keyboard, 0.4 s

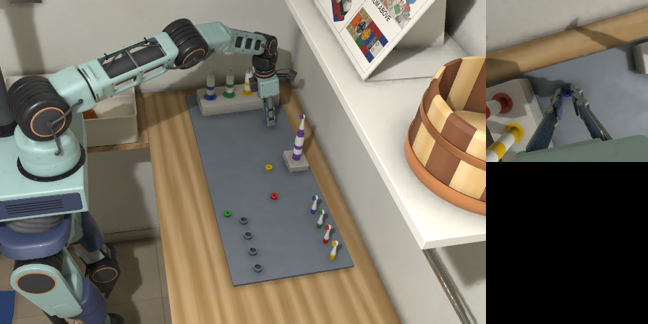R 158 1098 1364, 17 99 4, 22 0 -97, 19. Base. Camera 1132, 4 69 72, 100 -6 0

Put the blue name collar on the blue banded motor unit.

> a5 r29 w2 x4
